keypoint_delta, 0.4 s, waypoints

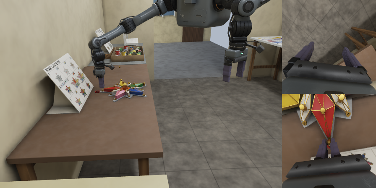R -292 495 1344, 0 100 0, -1 0 -100, 15. L 401 301 873, 0 100 0, -81 0 -59, 94. Base. Camera 545, -1 39 92, 100 4 0

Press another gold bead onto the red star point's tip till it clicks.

R499512499500500485501500515 B500500500
